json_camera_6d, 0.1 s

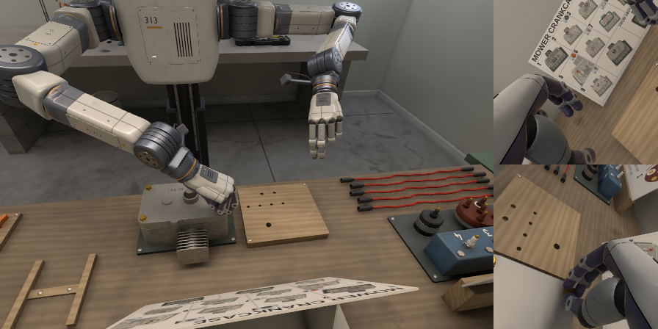R -64 106 638, 2 78 63, 100 1 -4, 0, tips 16 39 122, 24 55 125, 6 53 124, -9 41 58, -22 41 52. L 184 -40 666, 12 92 37, 28 -39 88, 50, tips 15 -15 124, 24 -79 126, 6 -79 125, -10 -40 66, -21 -39 60. Base. Camera 604, 3 -77 -63
{"right": {"position": [-0.064, 0.106, 0.638], "rotation": [0.041, -0.630, 0.775, 0.999, 0.013, -0.043], "gripper": 0.000, "thumb": [0.016, 0.039, 0.122], "index": [0.024, 0.055, 0.125], "middle": [0.006, 0.053, 0.124], "ring": [-0.009, 0.041, 0.058], "little": [-0.022, 0.041, 0.052]}, "left": {"position": [0.184, -0.040, 0.666], "rotation": [-0.951, 0.004, 0.310, 0.284, -0.387, 0.877], "gripper": 0.050, "thumb": [0.015, -0.015, 0.124], "index": [0.024, -0.079, 0.126], "middle": [0.006, -0.079, 0.125], "ring": [-0.010, -0.040, 0.066], "little": [-0.021, -0.039, 0.060]}, "base": [0.000, 0.000, 0.000]}

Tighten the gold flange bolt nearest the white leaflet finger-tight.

{"right": {"position": [-0.063, 0.109, 0.642], "rotation": [0.284, -0.605, 0.744, 0.959, 0.164, -0.233], "gripper": 0.000, "thumb": [0.016, 0.042, 0.122], "index": [0.023, 0.054, 0.124], "middle": [0.006, 0.053, 0.124], "ring": [-0.010, 0.041, 0.056], "little": [-0.022, 0.041, 0.052]}, "left": {"position": [0.185, -0.039, 0.666], "rotation": [-0.951, 0.004, 0.309, 0.284, -0.388, 0.877], "gripper": 0.050, "thumb": [0.015, -0.015, 0.124], "index": [0.023, -0.080, 0.126], "middle": [0.006, -0.080, 0.125], "ring": [-0.010, -0.040, 0.065], "little": [-0.021, -0.039, 0.059]}, "base": [0.000, 0.000, 0.000]}
